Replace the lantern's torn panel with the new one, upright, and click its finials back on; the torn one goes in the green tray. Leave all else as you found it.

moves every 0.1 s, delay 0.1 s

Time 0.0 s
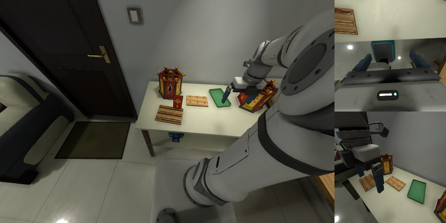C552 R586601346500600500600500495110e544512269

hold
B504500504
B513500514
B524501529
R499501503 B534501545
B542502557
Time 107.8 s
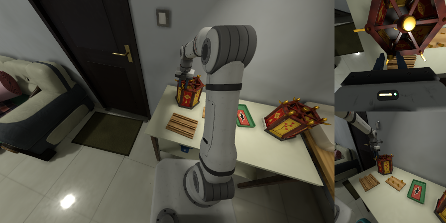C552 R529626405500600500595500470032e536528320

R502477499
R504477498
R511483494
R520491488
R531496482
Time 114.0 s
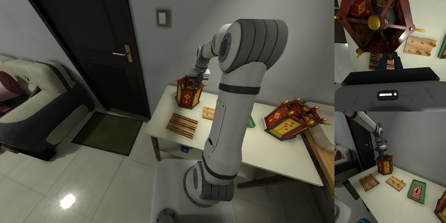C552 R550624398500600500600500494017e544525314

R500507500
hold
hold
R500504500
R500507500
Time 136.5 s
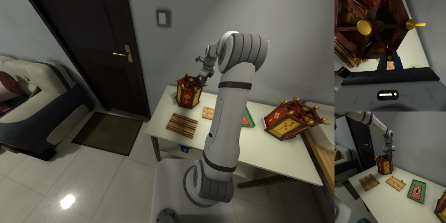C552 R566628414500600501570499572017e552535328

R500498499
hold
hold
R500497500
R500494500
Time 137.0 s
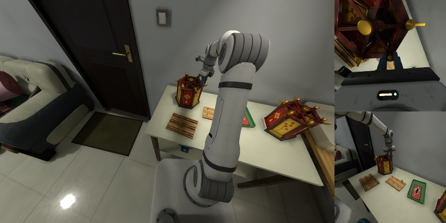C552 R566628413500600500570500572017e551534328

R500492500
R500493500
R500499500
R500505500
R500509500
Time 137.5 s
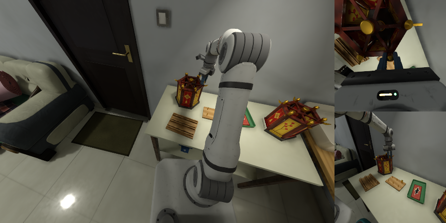C552 R566625414500600500570500572017e551534327

R500508500
R500505499
hold
hold
hold
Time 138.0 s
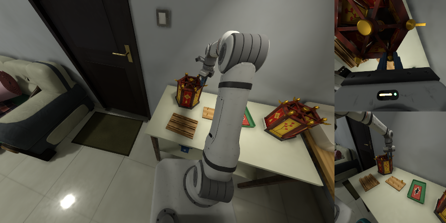C552 R566628413500600500570500572017e551535328

R500501500500500500514
hold
hold
hold
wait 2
R500495499
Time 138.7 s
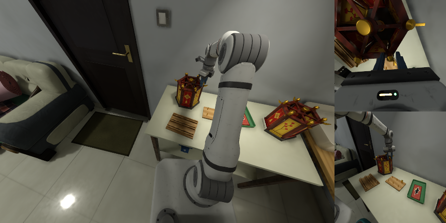C552 R566629414500600500570500572031e551535328

R500486499
R499479499
R498479497
R497485497
R498492498
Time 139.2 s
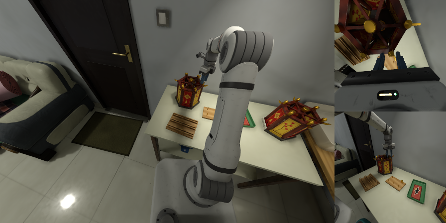C552 R565621413500600500570500572031e551533325

R500497500
hold
R500500500499500500468
hold
hold
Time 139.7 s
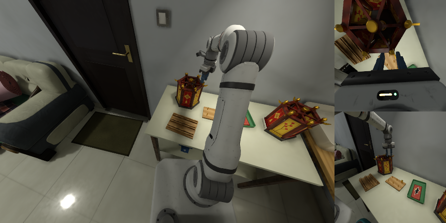C552 R565620413500600500570500572030e551532325

hold
hold
hold
hold
hold
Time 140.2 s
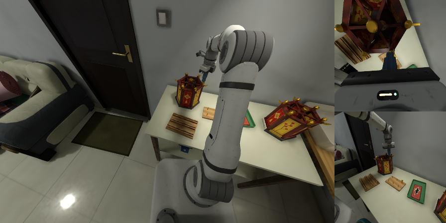C552 R565620413500600500570500572000e551532325

R500502500
R500505500
R500508500
R500509500
R500511499
R500516500
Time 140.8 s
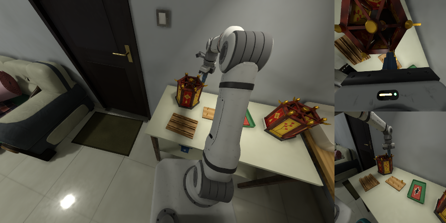C552 R565621413500600500570500572000e551533326

R500518500
R500517500499500501500
hold
hold
R500510499
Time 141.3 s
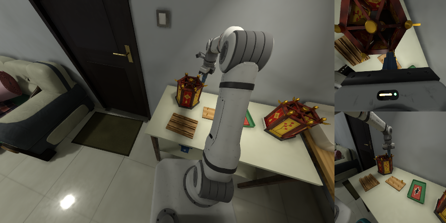C551 R565622414500600502570498572000e551532326

R500504499
R500500499
R500497499499500500532
R500496499
R500497500
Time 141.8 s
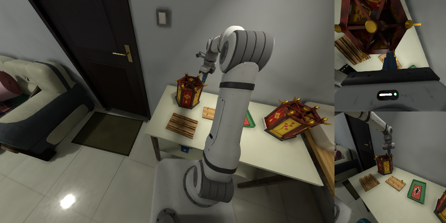C552 R565621412500600500570500572000e551532325

hold
hold
hold
hold
hold
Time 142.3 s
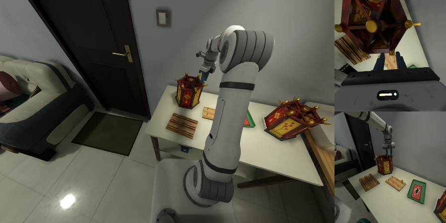C552 R565620413500600500570500572032e551532325

R500501500
R502506502
R503512503
R503515503
R501515501
R500510500
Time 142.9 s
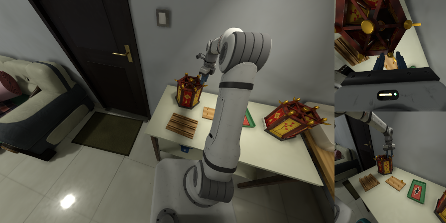C552 R566625413500600500570500572032e551534327

hold
hold
R500499499500500500468
hold
hold
hold
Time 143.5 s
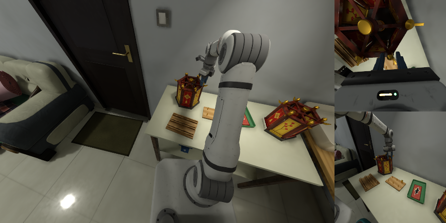C552 R566627413500600500570500572028e552534327

hold
R500500500
hold
R500499500
R500498500
hold
hold
R500497500500500500514
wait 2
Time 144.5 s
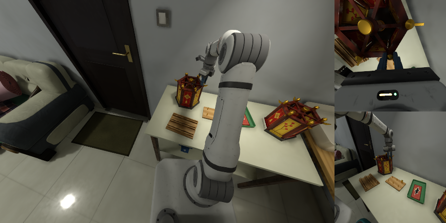C552 R566627413500600500570500572017e551534327

hold
R500501500
hold
R500494500
R500483500
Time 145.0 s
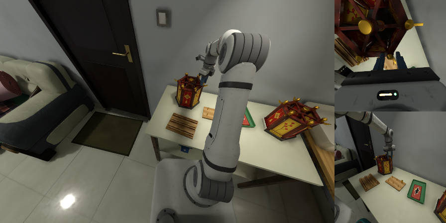C552 R566626413500600500570500572031e551534327

R501476498
R504479496
R511489492
R520502487
R529513480
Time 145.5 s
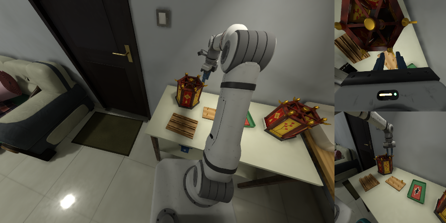C552 R568618412500600500570500572031e552532324

R538520474500501500500
R542522471
R543523470500501500500
R543523470
R544523471500501500500
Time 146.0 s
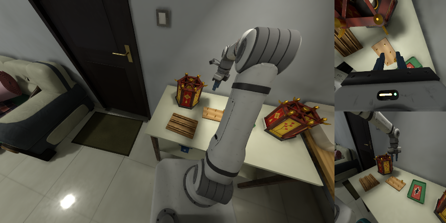C552 R587627399500600500571500571031e560529319

R542526471
R539531473
R532537478499501499500
R524544485
R514544491
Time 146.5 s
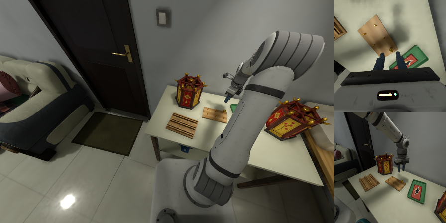C552 R607643385500600500572500570031e570531317

R506536496
R501523499
hold
hold
hold
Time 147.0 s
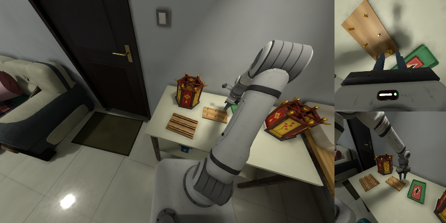C552 R611658383500600500572500570031e575537323

hold
R500500500
R500502500
R499510499
R498519499
R498522499
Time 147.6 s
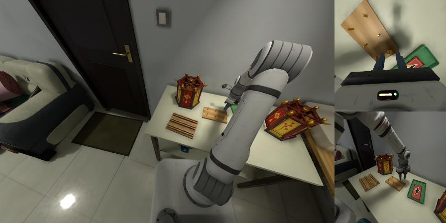C552 R611660383500600500572500570031e576538323

R499518500
R500510500
hold
hold
R500500500500500500468
hold
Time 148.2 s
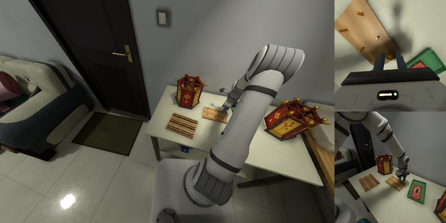C552 R610667383500600500572500570031e577541326

hold
hold
hold
hold
R500498499
R500491499
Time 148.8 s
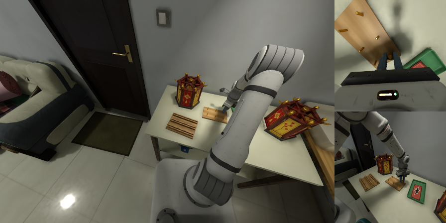C552 R610667383500600500572500570018e577542326

R499481500
R496468502
R491458504
R481456509
R472458514
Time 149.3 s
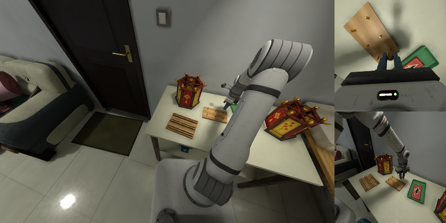C552 R609655383500600500572500570018e573536322

R466462518
R464464518
R463465518
R462465519
R462466519500501501500
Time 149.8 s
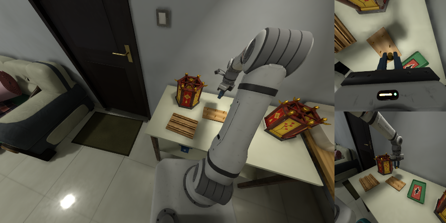C552 R592635392501600500572500570018e562529317

R461467519
R460470520
R458474522
R456478523
R454482523
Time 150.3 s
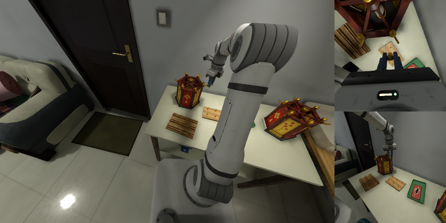C552 R571619402500600500572500569018e553527317

R453487523
R452491524
R452495525501501500500
R451498525
R452499524
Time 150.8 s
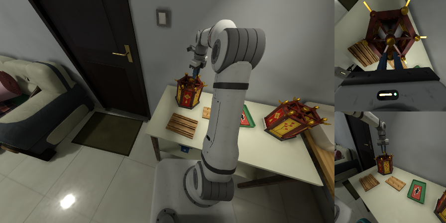C552 R547613415500600500573500569018e543531324

R454500523500500501500
R463502518
R473505513
R485510507
R494513503
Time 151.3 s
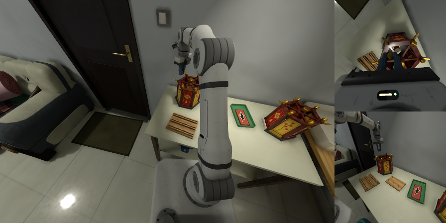C552 R526614425500600500573500568018e534539333

R498510501
hold
R500500500
hold
hold
hold
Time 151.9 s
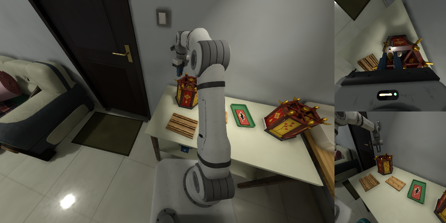C552 R524618426500600500573500568018e534541335

R500509499
R499517499
R499520499
R499516499
R500513499
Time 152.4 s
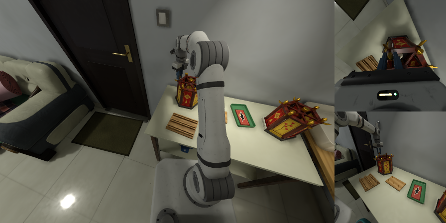C552 R524624426500600500573500568018e533542336

R500510500
R500507500
hold
hold
R500504500
R500508500
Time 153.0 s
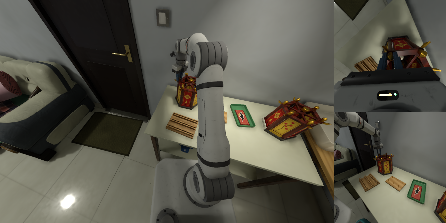C552 R524627426500600500573500568018e533542337

R500511500
R500514500
hold
hold
R500507499
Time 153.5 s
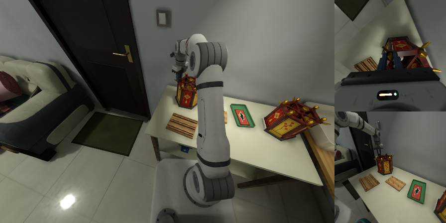C551 R523628427500600501573499568018e533543337

R500502499
R500499499
R500497499
hold
hold
R500497499500500500514
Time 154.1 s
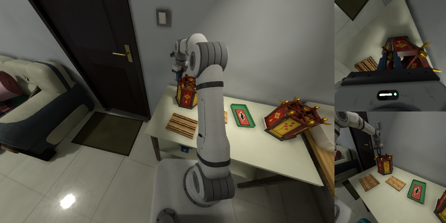C552 R523628426500600500573500568018e533542336

hold
hold
R500497499
hold
hold
R500494499
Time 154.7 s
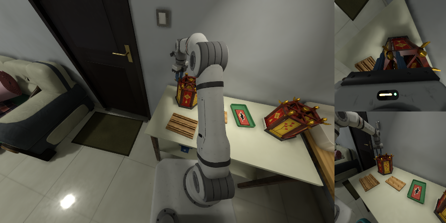C552 R523627426500600500573500568032e533542336

R500483499
R500470498
R501460494
R502458485500500500538
R503463474
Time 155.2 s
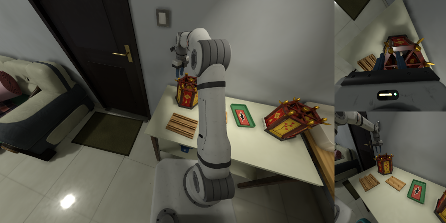C552 R524616425500600500573500568032e534539333

R504470463
R505475454
R505480454
R504485462
R503495474
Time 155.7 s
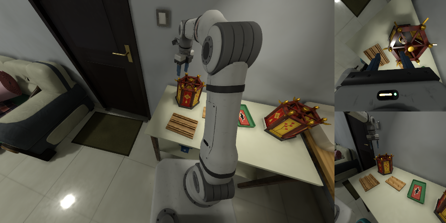C552 R526601406500600501573500568061e536525315

R502505486
R501508494
R500505498
hold
hold
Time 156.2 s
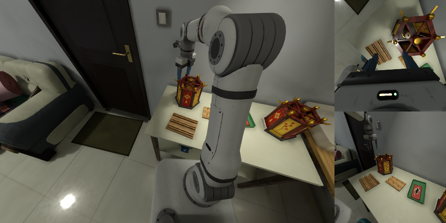C552 R527601398500600500573500568070e537521308

hold
hold
R500500500
hold
hold
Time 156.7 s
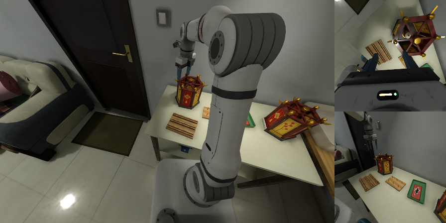C552 R527601398500600500573500568070e536521308

hold
hold
hold
hold
hold
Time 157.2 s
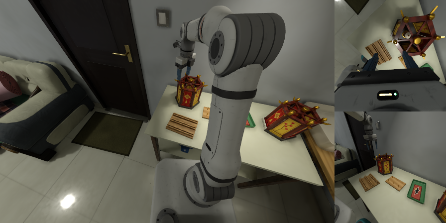C552 R527601398500600500573500568070e536521308

done
